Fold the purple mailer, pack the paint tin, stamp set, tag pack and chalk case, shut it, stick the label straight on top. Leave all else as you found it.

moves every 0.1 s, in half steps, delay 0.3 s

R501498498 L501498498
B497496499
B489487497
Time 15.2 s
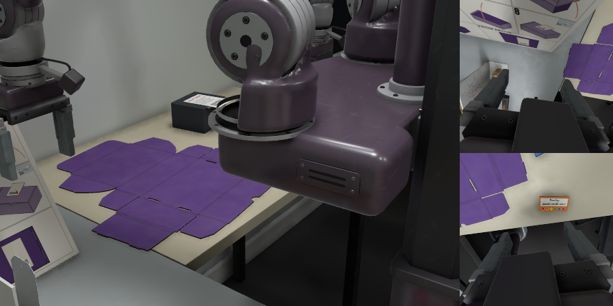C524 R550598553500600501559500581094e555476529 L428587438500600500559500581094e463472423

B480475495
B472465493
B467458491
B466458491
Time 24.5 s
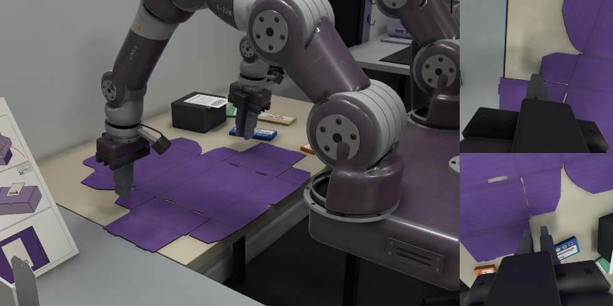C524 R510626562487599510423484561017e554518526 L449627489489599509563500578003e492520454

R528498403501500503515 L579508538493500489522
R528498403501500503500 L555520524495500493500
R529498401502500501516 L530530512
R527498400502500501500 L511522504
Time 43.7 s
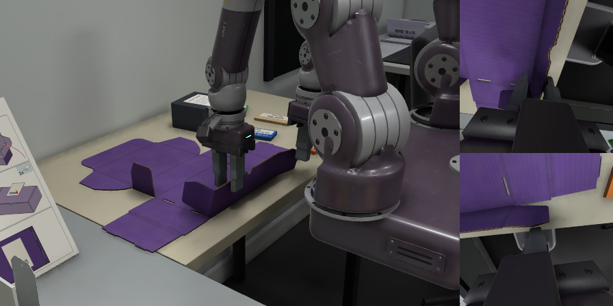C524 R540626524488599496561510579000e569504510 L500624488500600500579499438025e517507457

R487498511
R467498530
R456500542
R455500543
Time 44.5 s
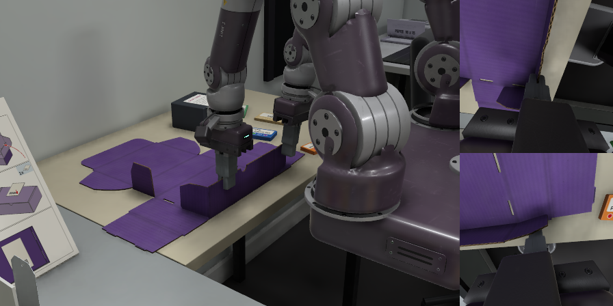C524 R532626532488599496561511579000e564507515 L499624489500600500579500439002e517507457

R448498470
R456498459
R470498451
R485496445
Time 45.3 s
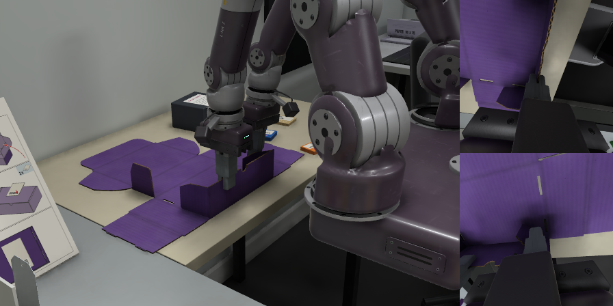C524 R513625523488599497561510579000e554510509 L499624488500600500579500438002e517507457

R499500513
R494500547
R502498573
R525496578499500502500
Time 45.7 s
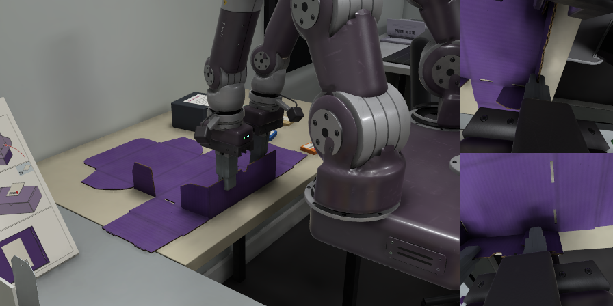C524 R514625517488599496561510579000e554509507 L499624488500600500578500437002e517507457

R523486582498502508500 L501498498501500498500
R493470586496504519500 L500494496506500494500
R466468591491504527500 L498492495509500492500
R457476595488504530500 L497494494509500492500
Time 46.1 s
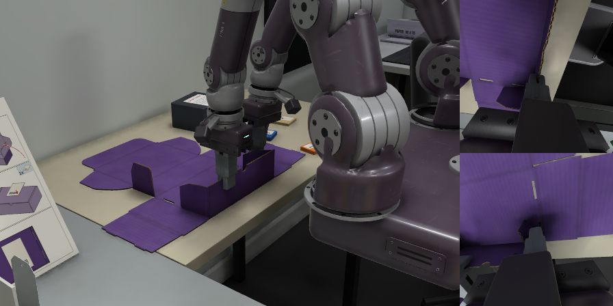C524 R516625530488599495561511579000e556510514 L499624488500600500579500438002e517507457

R458490598486504529500 L497494494509500492500
R459502601484504528500 L497492494509498492500
R465512581486504524500 L498494496508498493500
R474518550489504519500 L499496497
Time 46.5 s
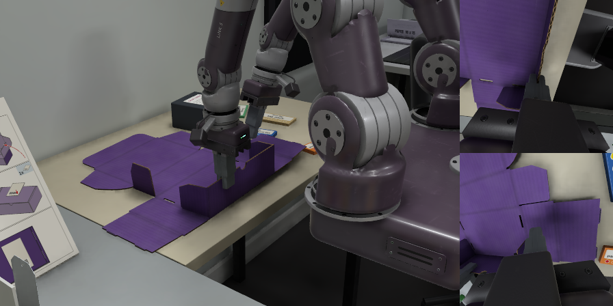C524 R511620550471595489559527576000e561513525 L499623488505600505578500438002e515506455

R482530520492502514500
R487548495492502509500
R490546485494502506500
R496522491
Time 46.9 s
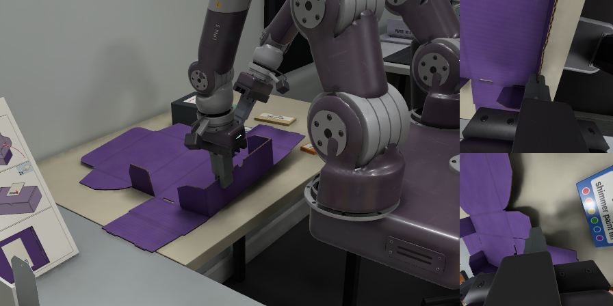C524 R504622567455587480555545570000e561525538 L498622487509599511579500438002e514505452

hold
hold
hold
hold
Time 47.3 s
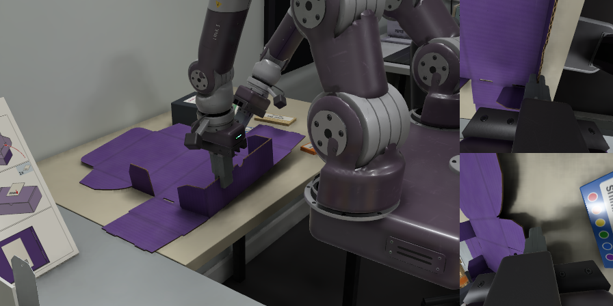C524 R501630566451584477553550568000e560532541 L498622487508599510579500438002e514505452

hold
R498498499 L500500496
hold
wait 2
R492498486
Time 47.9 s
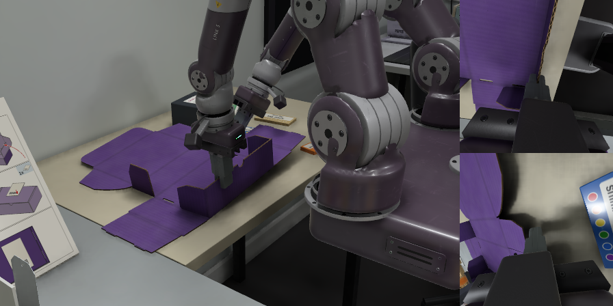C524 R501630566451584477554550568000e560532541 L498622487508599510579500438002e514505452

R485498478 L503498499500500500500
R488496481 L502500501496500502500
R496496491 L502502504495500504500
R498498492 L505504507494502506500
R497500489 L507504508493502508500
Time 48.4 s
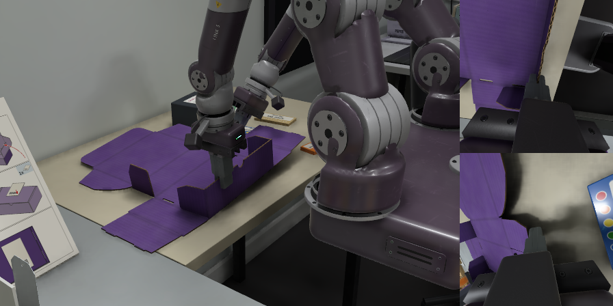C524 R499630564451584477554550568000e558532539 L498622486508599509579500439002e514505453

R494500487 L508504507493502508500
R491498483 L506502506494502506500
R483488477498498499500
R477478468499498497500
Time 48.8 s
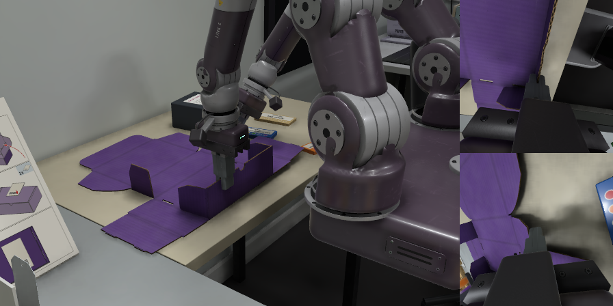C524 R498630563451584477554550568000e558531539 L498624487503600503579499439002e516506455

R469476469501496489500
R467480470503494483500
R468488468509496484500
R470494464515498486500
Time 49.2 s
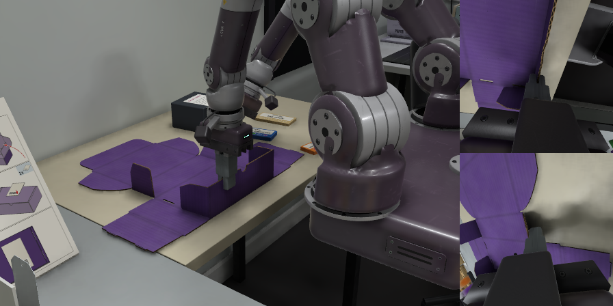C524 R494627558453585476554549569000e554529535 L499624488500600500579500439002e517507457

R475504463521500484500
R476512466522500482500 L501500498
R480520470521500484500
R483528477519500488500
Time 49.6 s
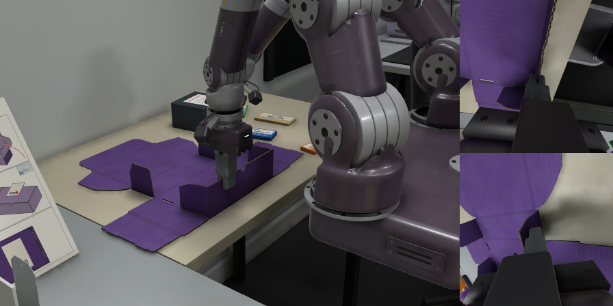C524 R488625552463591481557538573000e549527530 L499624488500600500579500439002e517507457

R488530484515500490500
R493526489511500493500
R498514495506500497500
R503500499
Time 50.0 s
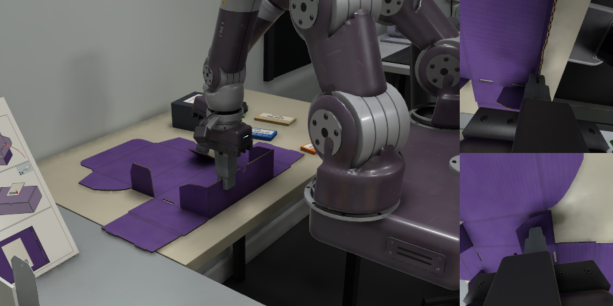C524 R483631545475597496561519577000e541529521 L499624488500600500579500438002e517507457

R512472511 L503498499
R523450524 L503498499500500500538
R533454539501500498500
R536472550505500496500 L501492498
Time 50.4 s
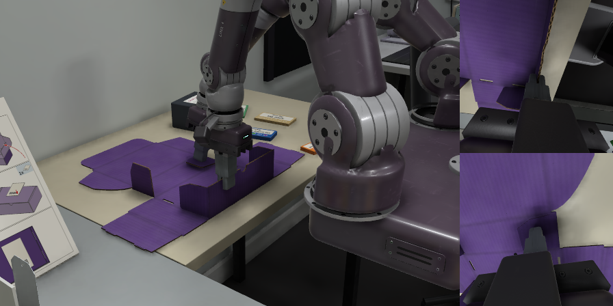C524 R482633544478598500561514578000e540530520 L499624488500600500579500438002e517507457

R524490555513500489500 L496460500500492500500
R504502558518500485500 L491430500500482500511
R466510559515500490500 L480444498500458500500
R436512551507500495500 L469476498500436500510
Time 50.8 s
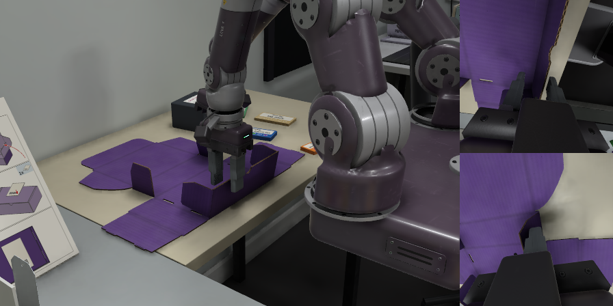C524 R488625552479598501561512578000e545524523 L499624488500600500579500438040e517506457

R443512516 L463496500498428499500
R467508477 L462500502498426499510
R486502472 L466498499500426500500
L467496497502426501509
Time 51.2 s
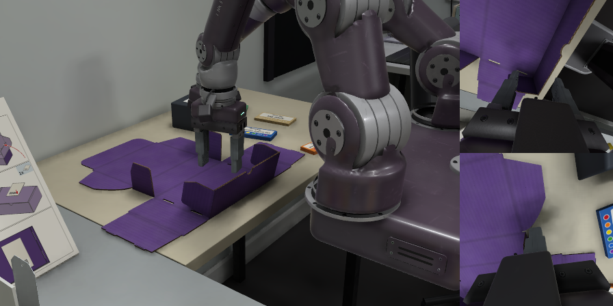C524 R482626564486599510562501579000e540534526 L495613488500600501593500464061e518501452

R502498497 L465498501499426502500
L462500502499426502510
L462500502502426501500
L466504499502430501500
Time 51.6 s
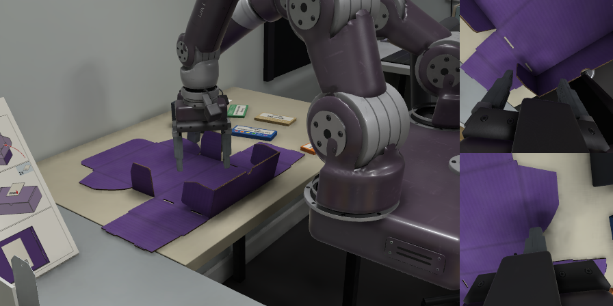C524 R478628561487599510562500579000e537537524 L487613489500600501598499519080e514503452

L475524500500446500500
R501498498 L484548500500466500500
L493572501500482500500
L500584500
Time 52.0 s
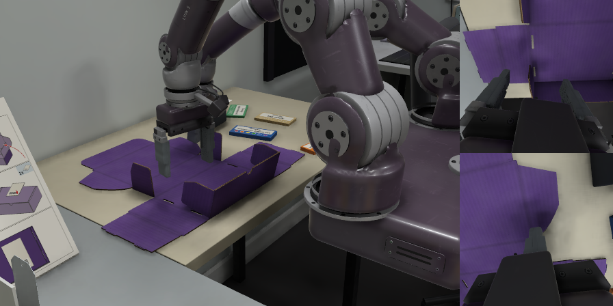C524 R478628561486599510562500579000e537537524 L479614489500600500574500567090e509506453

L503570499
L503548499
L504532498
L503520499
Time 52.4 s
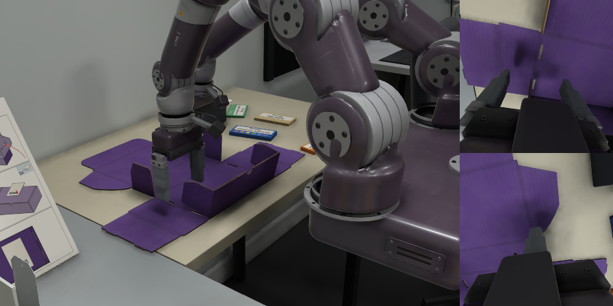C524 R477628561486599510562500579000e537537524 L476630489501600499561500579090e502517459

L501508498
hold
hold
hold
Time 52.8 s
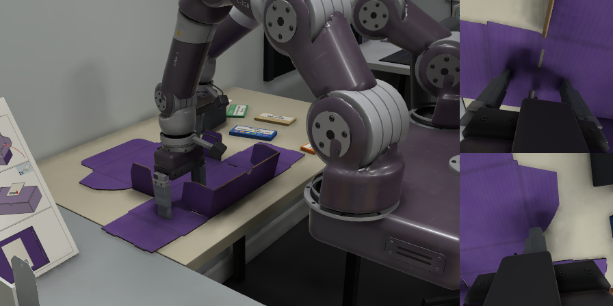C524 R478628561486599510562500579000e537537524 L476636489501600500561500579090e501520461

R514498492 L501510498
R524498486 L501514498
R521494487 L501516498
R512490491
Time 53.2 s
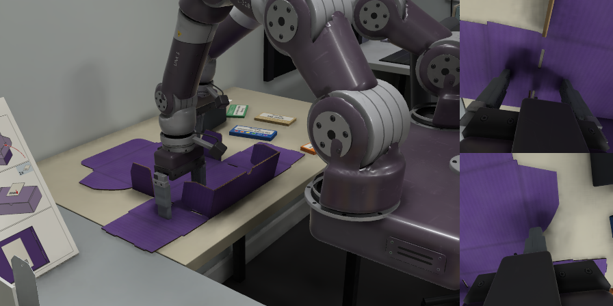C524 R478628561486599510562500579000e537537524 L476636489501600500561500579090e501520461

R512488491
R513482489
R515476486
R519474483
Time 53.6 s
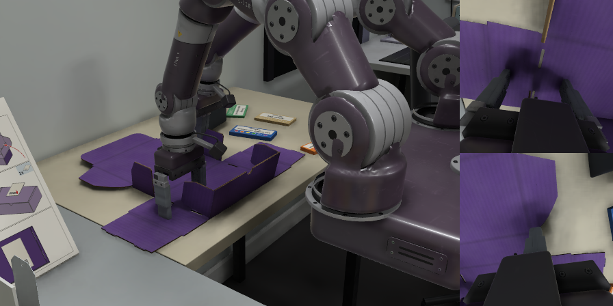C524 R481626559486598511562500579000e539532523 L476636489500600500562500579090e501520461

R525474480 L501516498
R529474477499500497500
R533478475500500500500
R537486471502500501500
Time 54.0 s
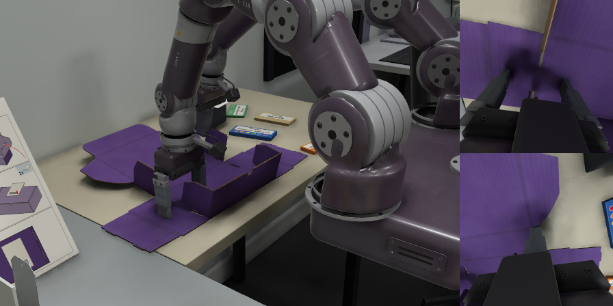C524 R484621556485598511562500579000e543525521 L476636489501600500562500578090e501520461

R538492469503500502500
R538496469502500504500
R537500471504500505500
R537508471504502505500
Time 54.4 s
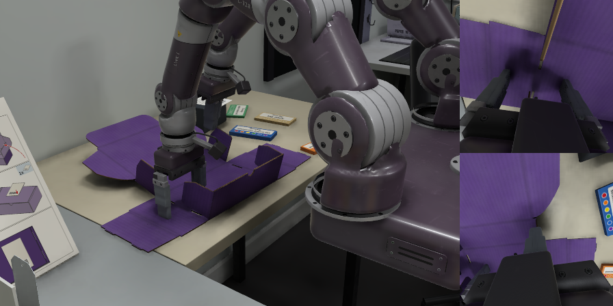C524 R489616552483598513562500579000e547518518 L476636489500600500562500578090e501520461

R536514472502502504500
R533520475502500504500
R528526479503500502500 L501516498500498500500
R524528482503500502500
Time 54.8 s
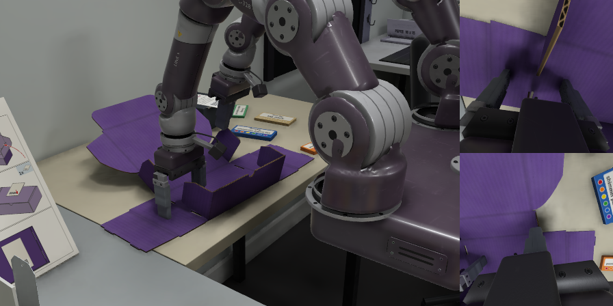C524 R497614546476595518562500579000e554510512 L476636489500600500562500578090e501521461

R520530486501500503500
R510520490502500505500 L501512498
L501496494
L499480490
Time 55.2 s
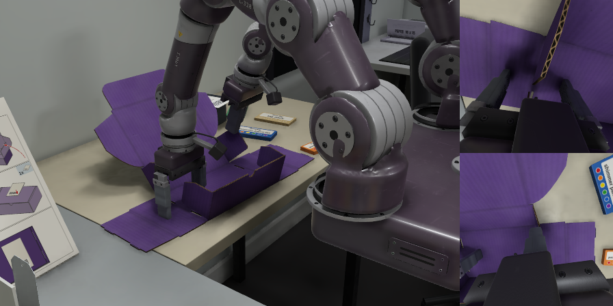C524 R503616542474594521562499579000e556509510 L476636489500600500562500578090e501521461

L499478493
L503488495500500500460
R504498498 L503496499500500500460
L500498500500500500460
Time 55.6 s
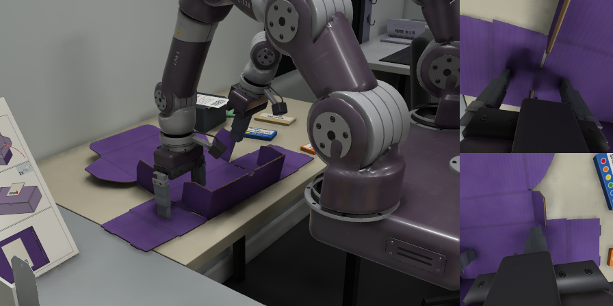C524 R503619541472593522562500579000e557510509 L476634489500600500562500578090e502518459

L501498498500500500460
L501498498500500500460
L501500498500500500479
hold
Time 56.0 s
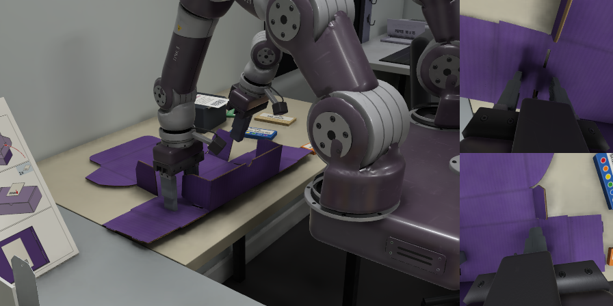C524 R504619541472593522562500579000e557510509 L476633488501600500562500578036e502518459

hold
L501498498499500502500
hold
hold
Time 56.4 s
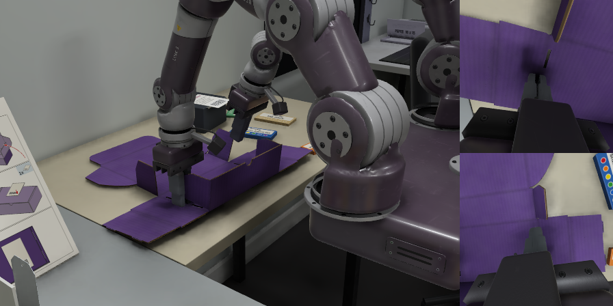C524 R504619541472593522562500579000e557510509 L476633488501600500562499578006e502518459

L503500499
hold
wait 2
L501500498499500502524
hold
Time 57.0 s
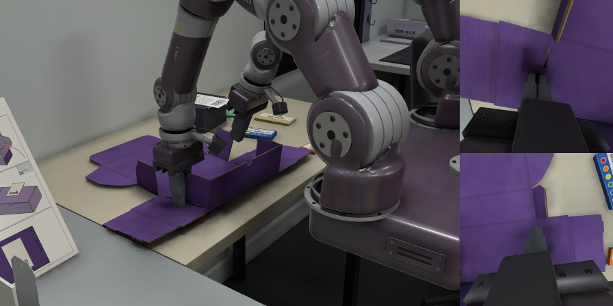C524 R504619541472593522562500579000e557510509 L476633488501600500562499578006e502518459

L501498498
hold
R498500483496502495521 L500472500500502500500
R489504455489506487500 L502426501500506500500
R485508434484508479540 L501404503500508500500
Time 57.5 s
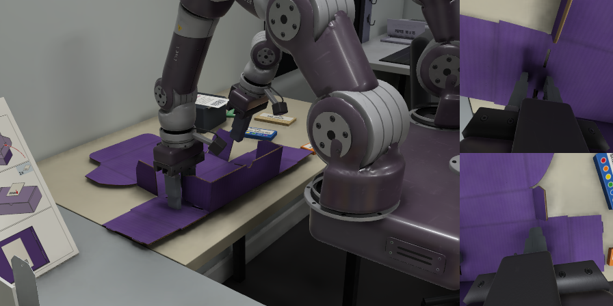C524 R504619541472593522562500579000e557510509 L476633488500600500562500578030e502518459

R488514424481506477500 L497416505500506500500
R492520424481504477535 L475442523501504503490
R498524427481502477500 L441470552505502507500
R500532440483500481515 L416488572508502509491
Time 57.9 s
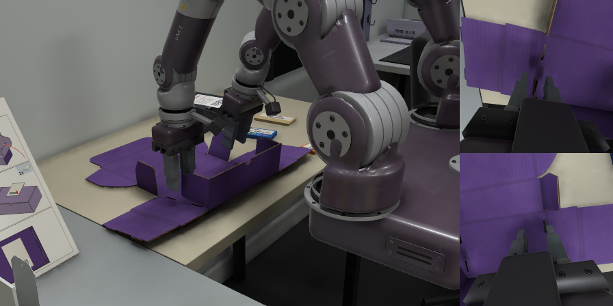C524 R502620533481597516565500576049e553510507 L476621489500600500565500576030e506510455

R500542459486500488500 L408494577510500510500
R501546478492500493500 L408498577510500510495
R503540490 L412500574509500512500
R502530497 L430514559509500512500
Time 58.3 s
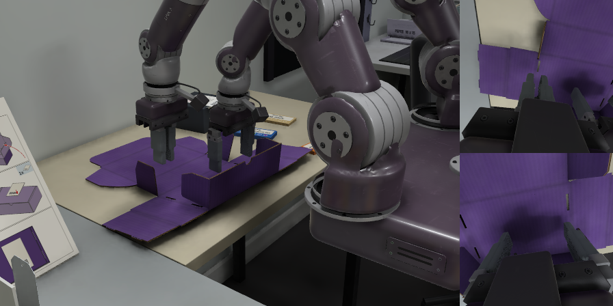C524 R500627517498600502566499575094e544517503 L462613501495600505566500575011e501514458

R501520498 L460534535
R503510499 L485550514506500506495
L503558499
L507550495
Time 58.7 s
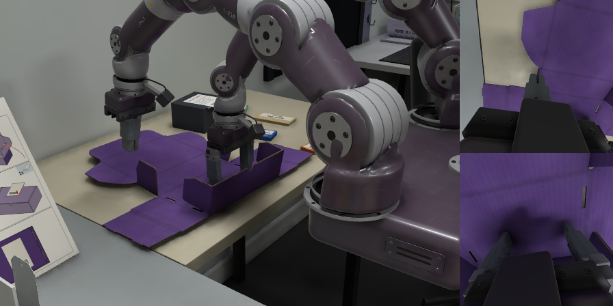C524 R500634515500600500566500575094e541522504 L447614513489599509566500575002e495524463

L506524497
L503504499500500500500
hold
hold
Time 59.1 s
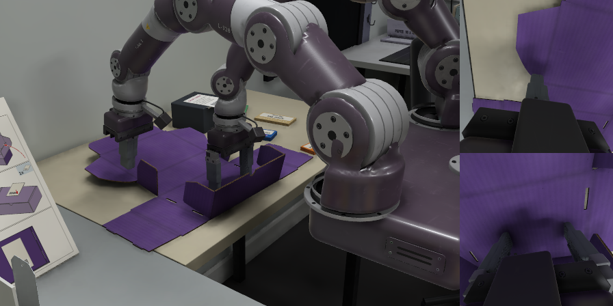C524 R500635515500600500566500575094e541522504 L445626515487599511566500575000e493531466

R503512499 L510500494
R503518499 L517502491500502500500
R503520499 L517498491
L511496493
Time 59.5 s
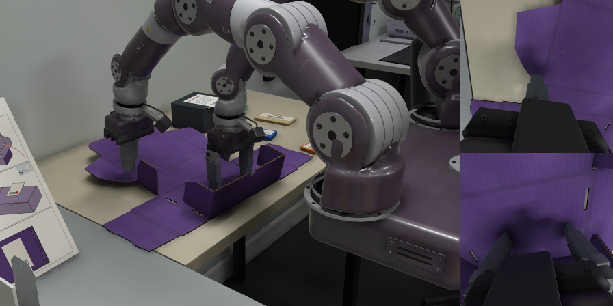C524 R500635515500600500566500575094e541522504 L445626515487599511566500575000e493531466

L508490493
L510484490
L514480487
L516480484
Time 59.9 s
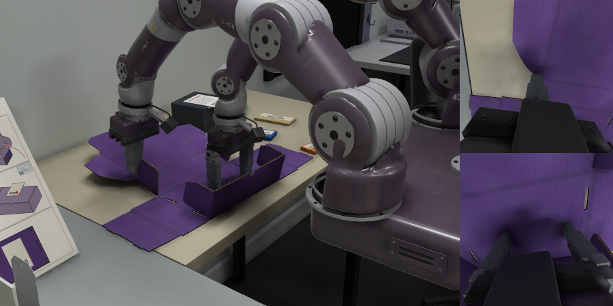C524 R500636515499600500566500575094e540523504 L449626513487598512567500574000e494529465

L521480480500500500500
L524480477
L530482476502500501500
L531488474502500504500
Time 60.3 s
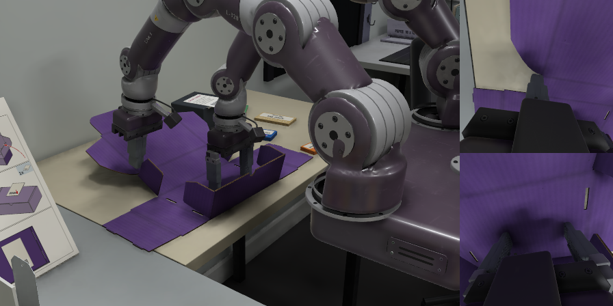C524 R500636515499600500566500575094e540523504 L451622511487598512567500574000e496524463

L532492472504500505500
L533498470504500505500
L532502472504500505500
L529506473504500505500
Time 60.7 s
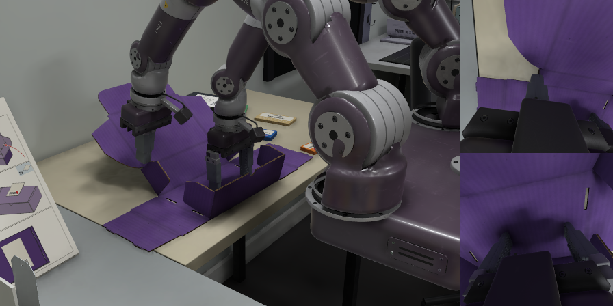C524 R500636515499600500566500575094e540523504 L456617506484598515567500574000e501516459

L525510475504500505500
L524510479504500505500
L520512481504500505500
L517514482504500505500
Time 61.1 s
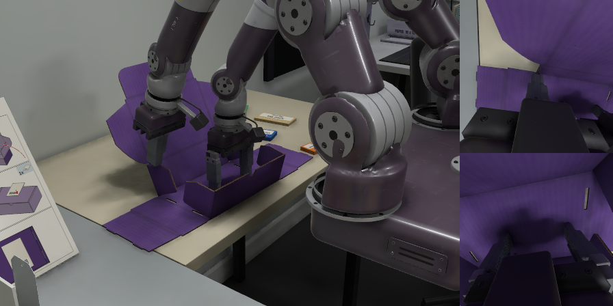C524 R500636515499600500566500575094e540523504 L463616500478596520567500574000e507509454

L515514486502500504500
L513512489502500504500
L508508493
hold
